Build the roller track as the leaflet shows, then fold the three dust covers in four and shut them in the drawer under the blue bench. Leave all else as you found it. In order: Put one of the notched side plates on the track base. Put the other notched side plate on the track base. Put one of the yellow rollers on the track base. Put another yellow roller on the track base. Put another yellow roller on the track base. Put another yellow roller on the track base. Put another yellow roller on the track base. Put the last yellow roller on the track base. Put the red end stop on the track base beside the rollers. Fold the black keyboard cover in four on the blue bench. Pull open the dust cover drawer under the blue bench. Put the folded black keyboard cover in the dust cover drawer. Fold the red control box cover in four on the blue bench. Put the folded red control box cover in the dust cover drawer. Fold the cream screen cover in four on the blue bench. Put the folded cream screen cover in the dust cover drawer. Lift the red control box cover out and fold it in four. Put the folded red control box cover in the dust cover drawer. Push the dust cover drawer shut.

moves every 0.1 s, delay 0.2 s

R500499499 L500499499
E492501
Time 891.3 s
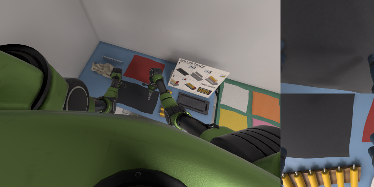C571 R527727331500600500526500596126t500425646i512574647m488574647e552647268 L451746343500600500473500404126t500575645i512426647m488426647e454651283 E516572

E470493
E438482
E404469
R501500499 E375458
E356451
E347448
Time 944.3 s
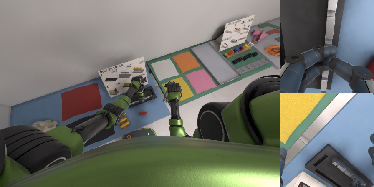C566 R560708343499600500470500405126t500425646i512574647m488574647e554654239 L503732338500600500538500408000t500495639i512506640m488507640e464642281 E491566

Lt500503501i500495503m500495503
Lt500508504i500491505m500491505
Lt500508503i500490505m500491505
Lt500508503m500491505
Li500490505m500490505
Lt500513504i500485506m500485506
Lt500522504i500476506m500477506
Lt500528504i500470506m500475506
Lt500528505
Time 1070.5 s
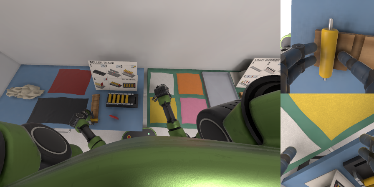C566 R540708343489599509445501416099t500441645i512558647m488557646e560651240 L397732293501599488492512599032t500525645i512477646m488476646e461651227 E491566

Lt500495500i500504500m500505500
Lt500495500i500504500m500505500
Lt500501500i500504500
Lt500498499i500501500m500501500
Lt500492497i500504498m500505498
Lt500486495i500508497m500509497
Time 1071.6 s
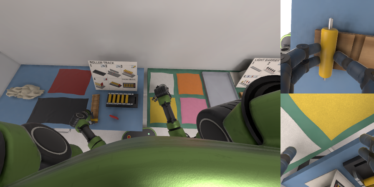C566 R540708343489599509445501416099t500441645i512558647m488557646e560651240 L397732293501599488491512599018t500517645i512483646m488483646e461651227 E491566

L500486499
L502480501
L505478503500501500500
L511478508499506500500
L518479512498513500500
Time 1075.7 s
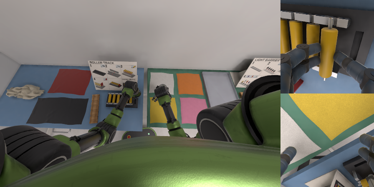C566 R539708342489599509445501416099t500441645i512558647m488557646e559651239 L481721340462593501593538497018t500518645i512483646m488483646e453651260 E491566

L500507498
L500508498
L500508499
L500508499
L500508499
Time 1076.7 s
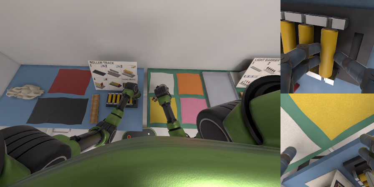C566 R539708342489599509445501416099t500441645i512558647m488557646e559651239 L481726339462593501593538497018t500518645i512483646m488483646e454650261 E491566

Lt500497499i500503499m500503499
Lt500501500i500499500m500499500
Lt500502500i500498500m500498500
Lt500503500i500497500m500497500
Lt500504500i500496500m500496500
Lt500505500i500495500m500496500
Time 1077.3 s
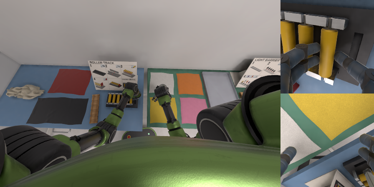C566 R539708342489599509445501416099t500441645i512558647m488557646e559651240 L481726339462593501593538497022t500520645i512481646m488481647e454650261 E491566

Li500497500
hold
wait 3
L500492499
L501484499
L501478499
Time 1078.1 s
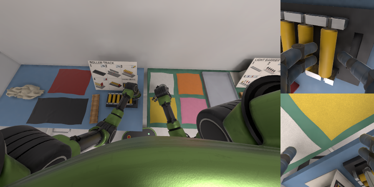C566 R539708342489599509445501416099t500441645i512558647m488557646e559651239 L481726339462593501593538497032t500525646i512476646m488476647e454650261 E491566

L501476498
L498478495501497499500
L494480491501494498500
L488485486502488496500
L483489481503483495500
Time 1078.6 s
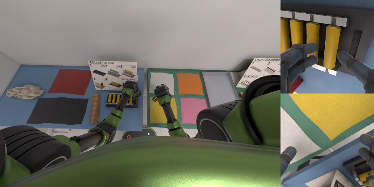C566 R539708342489599509445501416099t500441645i512558647m488557646e559651239 L482719339462593502593538497032t500525646i512476646m488476647e453651259 E491566

L479493477504479494500
L477494475504477493500
L476495474504477493500
L476495474504477493500
L476496473505477493500
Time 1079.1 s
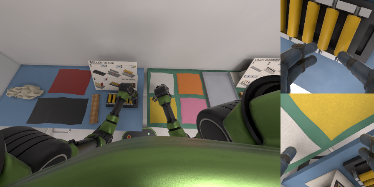C566 R539708342489599509445501416099t500441645i512558647m488557646e559651239 L476715332469595498593531519032t500525646i512476646m488476647e448653249 E491566

L476496474505477493500
L476496473505477493500
L476495474504477493500
L476496473504476493500
L476496474504476493500
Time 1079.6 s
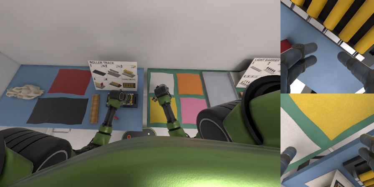C566 R539708342489599509445501416099t500441645i512558647m488557646e559651240 L467713323480598495585520548032t500525646i512476646m488476647e444653232 E491566

L476496473505477493500
L476496473505477493500
L476496473505477493500
L476497473504477493500
L476501473504477495500
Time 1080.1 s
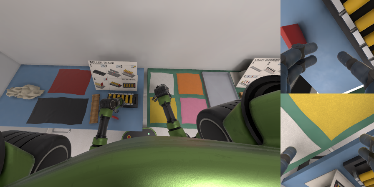C566 R540708343489599509445501416099t500441645i512558647m488557646e560651240 L457712313492600496567508574032t500525646i512476646m488476647e444650216 E491566

L477505474503478496500t500499500m500501500
L478510476502479498500i500501500
L481514478501481499500i500501500
L485517483500487500500
L489518488t500499500
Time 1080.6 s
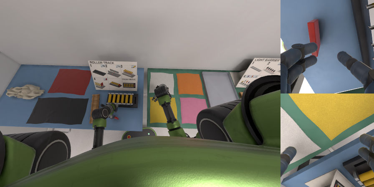C566 R540708343489599509445501416099t500441645i512558647m488557646e560651240 L448713303500600500542500591031t500524646i512476646m488477647e449645202 E491566

L494519493500497501500
L497519496m500501500
L499519498i500501500
L500518499
L500513499
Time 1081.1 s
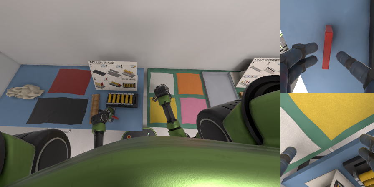C566 R539708343489599509445501416099t500441645i512558647m488557646e560651240 L444720298500600500531500595029t500523645i512477646m488477647e452643199 E491566

hold
hold
hold
hold
Lt500496500i500504500m500504500
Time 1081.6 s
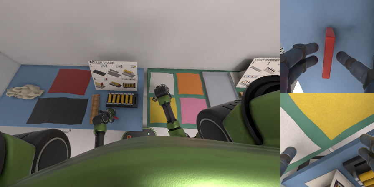C566 R540708343489599509445501416099t500441645i512558647m488557646e560651240 L444724298500600500531500595028t500523645i512478646m488478647e452644200 E491566

Lt500495500m500505500
Lt500495500i500504500m500505500
Lt500495500i500504500m500505500
Lt500495500i500504500m500505500
Lt500495500i500504500m500505500
Lt500495500i500504500m500505500
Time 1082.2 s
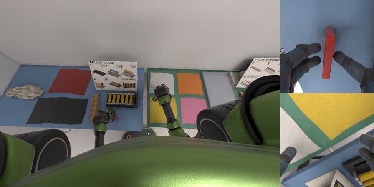C566 R540708343489599509445501416099t500441645i512558647m488557646e560651240 L444724298499600500531500595017t500518645i512483646m488484647e452644200 E491566

Lt500495500i500504500m500505500
Lt500501500i500505501m500500499
Lt500495498i500503499m500505498
Lt500485493i500509496m500512495
Lt500476487i500515492m500518492
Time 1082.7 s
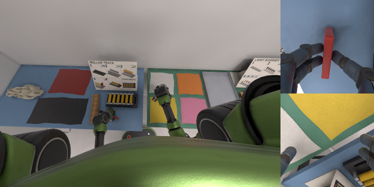C566 R540708343489599509445501416099t500441645i512558647m488557646e560651240 L444724298499600500531500595009t500514646i512487647m488487647e452644200 E491566

Lt500475486i500518491m500520491
hold
Lt500477488
hold
hold
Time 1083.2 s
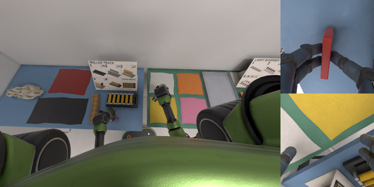C566 R540708343489599509445501416099t500441645i512558647m488557646e560651240 L444724298499600500531500595006t500511644i512488646m488488647e452644200 E491566

hold
L500493500
L500486500
L502480501
L504478502500501500500
L510478504500506500500
L516478508500512500500
L523478512500518500500
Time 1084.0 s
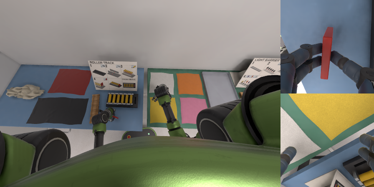C566 R540708343489599509445501416099t500441645i512558647m488557646e560651240 L445720299499600500531500595006t500511644i512488646m488488647e452643199 E491566

L529479515500522500500
L532479517500524500500
L533480519500524499500t500478488i500519490
L533483521499524499500
L532486523499524500500
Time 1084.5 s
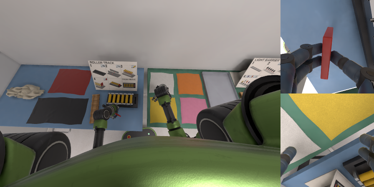C566 R540708343489599509445501416099t500441645i512558647m488557646e560651240 L453712303499600500552500586006t500511644i512488646m488488647e446645202 E491566

L531491526499525500500
L530494528499525501500
L530497529500525501500
L529498530500524501500
L529499530499524501500
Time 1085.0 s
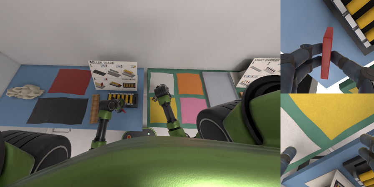C566 R540708343489599509445501416099t500441645i512558647m488557646e560651240 L465707312498600500577502564006t500511644i512488646m488488647e443650215 E491566

L529499530499524501500
L529499531499524501500
L529499531499525500500
L529498530499525500500
L528499530500524501500
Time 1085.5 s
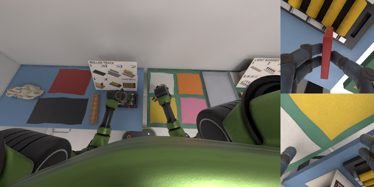C566 R540708343489599509445501416099t500441645i512558647m488557646e560651240 L476707324496600500593504536006t500511644i512488646m488488647e444653234 E491566

L526500527500524501500
L523503524500522501500
L518507518500516500500
L512511512500509500500
L506516506
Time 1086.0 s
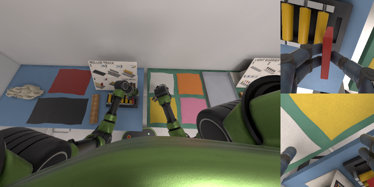C566 R539708342489599509445501416099t500441645i512558647m488557646e560651239 L487707336495600500600505504006t500511644i512488646m488488647e449652251 E491566

L502518502
L500520500
L500519500
L500514499500500500500
L500508499
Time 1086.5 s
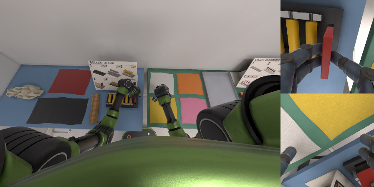C566 R539708342489599509445501416099t500441645i512558647m488557646e559651239 L490713339494600500600506496006t500511644i512488646m488488647e450652257 E491566

L500503499t500479489m500521490
hold
hold
hold
L500501499
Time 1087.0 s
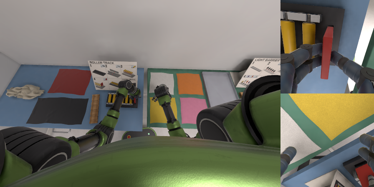C566 R539708342489599509445501416099t500441645i512558647m488557646e559651239 L490717339494600500600506496006t500511644i512488646m488488646e451651257 E491566

L500502500499501501500
L501503500498501502500
L501503500
L500504499
L500504499499501501500
L500503499
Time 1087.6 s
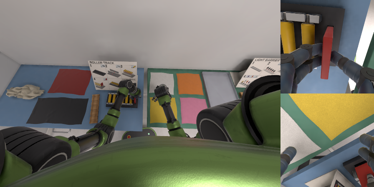C566 R540708342489599509445501416099t500441645i512558647m488557646e559651239 L490718339493600499600507495006t500511644i512488646m488488646e451651259 E491566

L500503499
hold
hold
hold
hold
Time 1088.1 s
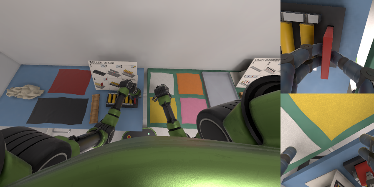C566 R539708342489599509445501416099t500441645i512558647m488557646e559651239 L490720339492600498600508494006t500511644i512488646m488488646e451651259 E491566

L500500500
hold
L500501500
L500502500
L500503499
L500504499
L500505499
L500505499
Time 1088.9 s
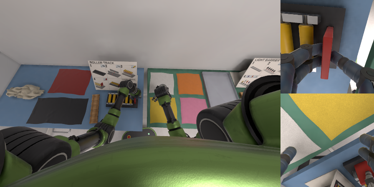C566 R539708342489599509445501416099t500441645i512558647m488557646e559651239 L490721339492600498600508494006t500511644i512488646m488488646e452651260 E491566

L499505499
L499505499
L499504499
L500503499
L500503499
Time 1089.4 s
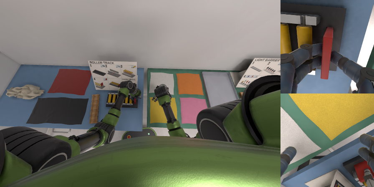C566 R539708342489599509445501416099t500441645i512558647m488557646e559651239 L490723339492600498600508494006t500511644i512488646m488488646e452651260 E491566

L500504499
L500505499
hold
L499505499t500480490i500520490
hold
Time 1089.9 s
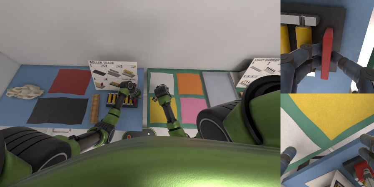C566 R539708342489599509445501416099t500441645i512558647m488557646e559651240 L490723340492600498600508494006t500511644i512488646m488488646e452651261 E491566

hold
L499504499
L499502499
L499501499
L499500499
L500498499
L500497499
hold
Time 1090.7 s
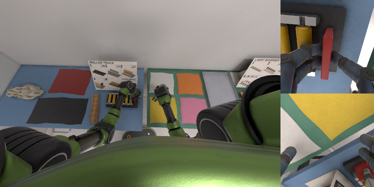C566 R539708343489599509445501416099t500441645i512558647m488557646e559651240 L490723340492600498600508494006t500511644i512488645m488488646e452651261 E491566

hold
hold
hold
L500498499
L500497499
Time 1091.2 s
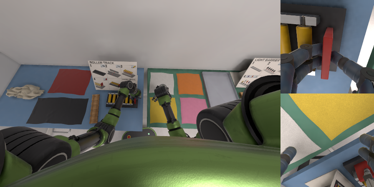C566 R539708342489599509445501416099t500441645i512558647m488557646e559651239 L490723339492600498600508494006t500511644i512488645m488488646e452651260 E491566

hold
L499497499
hold
hold
L500499499
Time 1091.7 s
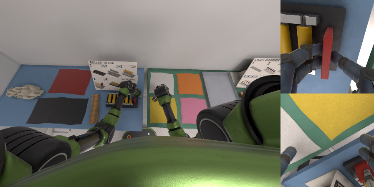C566 R539708342489599509445501416099t500441645i512558647m488557646e559651239 L490722339492600498600508494006t500511644i512488645m488488646e452651260 E491566

hold
hold
L500501499
L500503499
L500505499
L500505499
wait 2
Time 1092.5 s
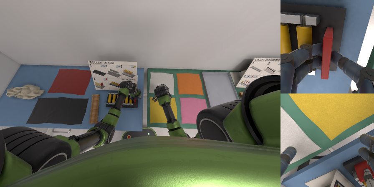C566 R539708342489599509445501416099t500441645i512558647m488557646e559651239 L490723339492600498600508494006t500511644i512488645m488488646e452651260 E491566

L499502499
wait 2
Lt500490496i500510496m500511496
Lt500501500i500501500m500501500
Lt500501500i500499500m500499500
Lt500502500i500497500m500497500
Lt500503500i500496500m500496500
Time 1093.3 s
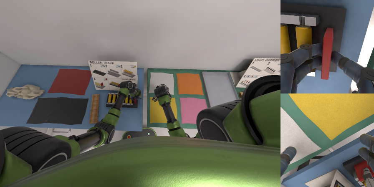C566 R539708342489599509445501416099t500441645i512558647m488557646e559651240 L490723340492600498600508494007t500512645i512488646m488488647e452651261 E491566

Lt500508500i500492500m500491500
Lt500508501
Li500496501m500495500
Li500498501
hold
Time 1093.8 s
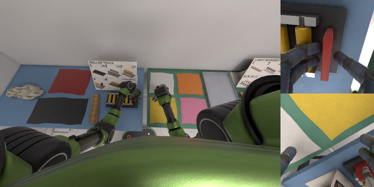C566 R539708342489599509445501416099t500441645i512558647m488557646e559651239 L490724339492600498600508494023t500520645i512480646m488480647e452651260 E491566

Lt500501500
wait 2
R499499496500498499500t500503500i500498500m500498500 L500492499t500501500i500499500m500499500
R499499493500496499500t500508501i500495501m500494501 L500484499t500502500
R498499490500494498500t500504500i500497500m500497500 L500478499t500501500m500499500
R498499489500494498500t500511501i500491501m500491501 L500476498t500501500i500499500m500499500
R498499488499494498500t500501500i500499500m500499500 L499475498i500499500m500499500
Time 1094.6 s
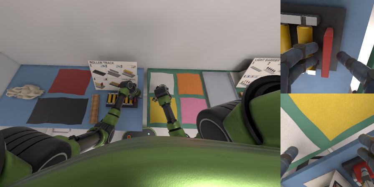C566 R539708341489599508447501415092t500446646i512555647m488554647e560651239 L490721339492600498600508494029t500524646i512478647m488477647e452651260 E491566

R499499488499494499500t500508500i500494500m500493500 L497476497500499500500t500502500i500498500m500498500
R498499488499494499500t500498499i500500499m500500499 L493477495500495500500
R498499488500494499500t500499499i500498499m500499499 L488480491501490499500i500498500m500498500
R498499488500494498500 L482483486501485498500
R498499488499493498500t500502500i500497500m500498500 L476485481501481498500t500501500i500498500
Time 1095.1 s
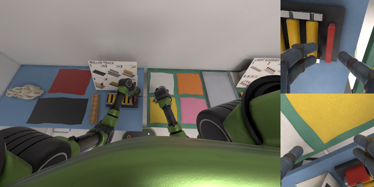C566 R539708337491599507454502411081t500451646i512549647m488549647e561650236 L489712339492600498600508497033t500526646i512476647m488476647e451651258 E491566

R498498488499493498500t500505500i500497500m500496500 L473486479501478498500m500499500
R498498489499493499500t500504500i500497500 L470487478502476498500t500502500m500498500
R498499489500494499500t500507500i500494500m500494500 L470488478502476497500
R498499489500494499500t500502500i500497500m500497500 L469488477502476497500t500502500i500498500m500498500
R498499488500494498500t500506500i500496500m500495500 L469489477502476498500
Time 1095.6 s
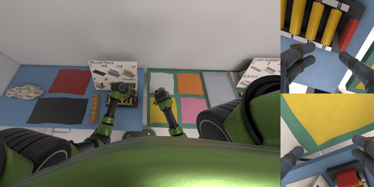C566 R538708333492600505463502407075t500454645i512546646m488546646e563650232 L480707332496600498597504524037t500527646i512474647m488474647e447653246 E491566

R498499488499494498500t500501500i500499500m500499500 L468490477502476498500
R498499488499494498500t500504500i500497500m500497500 L465493476501476499500
R498499488499494499500t500501500i500497500 L461495476501476499500
R499499489499494499500t500504500m500497500 L457499476501476500500
R499499489500494499500t500502500i500497500m500497500 L455501475500476500500
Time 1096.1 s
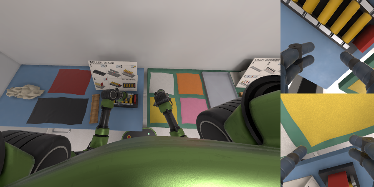C566 R537707329494600504470502405065t500460645i512541646m488541646e565648229 L467703324500600500585500553040t500529646i512472647m488472647e444653230 E491566

R499499489500493498500t500504500i500497500m500497500 L454503475500476501500
R498499488500493498500t500510499i500492500m500492500 L453503475500476501500
R498499488499493498500t500502500i500498500m500498500 L453503475500476501500
R498499489499494499500t500507499i500493500m500493500 L453503475500476501500
R498500489499494499500t500498500i500499500m500499500 L453503475500476501500
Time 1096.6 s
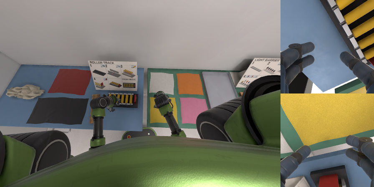C566 R537707325496600503479502402051t500467645i512535647m488535646e567647226 L450704314500600500563500578040t500529646i512472647m488472647e448650216 E491566

R499500489499494499500t500500501i500497500m500498500 L454504476500477501500
R498499489499494499500i500499500 L463503481500482501500
R498499490500494499500 L477502488500489501500
R499499492500496499500
hold
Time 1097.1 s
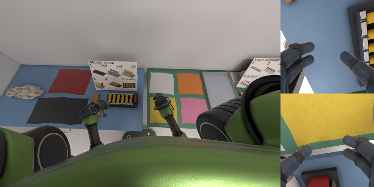C566 R536707321498600501487501401048t500467646i512532647m488532646e569646224 L433705306500600500538500593040t500529646i512472647m488472647e458647210 E491566

L499500499
hold
hold
R498502518499499500500t500502499i500499500 L492505514500493500500t500497499i500503499m500503499
R495505536499498499500t500508498i500495499m500495499 L483511529500486499500t500493499i500505499m500505499
R494507552499497499500t500504500i500497500m500497500 L475515543500481499500t500497499i500503499m500503499
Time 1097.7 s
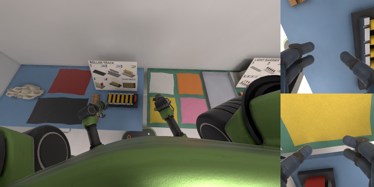C566 R536707319499600501490501401048t500467646i512532647m488532646e570645223 L431705305499600500535500594040t500529646i512472647m488472647e459647209 E491566

R493507556499497498500t500504500i500495500m500496500 L473516547500480499500t500492498i500506499m500506499
R495505543i500496501m500496501 L479512536500485500500t500502501i500500501m500499501
R497502525i500499500m500499500 Lt500503501i500499501
Rt500513497i500491498m500491498
Rt500500501i500499500m500498500 Lm500499500
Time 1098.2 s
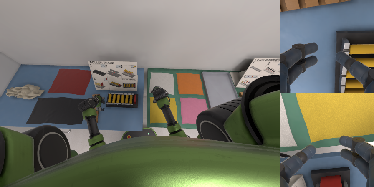C566 R534709336500600499493499400036t500473645i512526647m488527647e562651236 L423710319501600499514500599030t500523645i512477646m488477646e454651221 E491566

Rt500497501
hold
hold
hold
L500500501
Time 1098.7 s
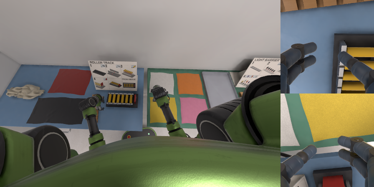C566 R534709338500600500493500400034t500474646i512525647m488525646e561651240 L422711320500600500512500599034t500526645i512475647m488475647e453651223 E491566

R500500500 L500500500
L500500500
hold
hold
hold
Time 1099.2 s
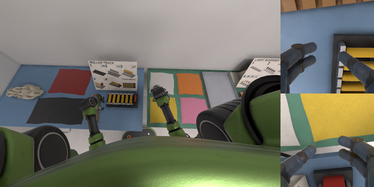C566 R534710338500600500493500400034t500474646i512525647m488525646e561651239 L422711320500600500512500599034t500526645i512475647m488475647e453651223 E491566

B500503500
B499508499
R499499499 B498514498
B497520497
B497526496
B496531495
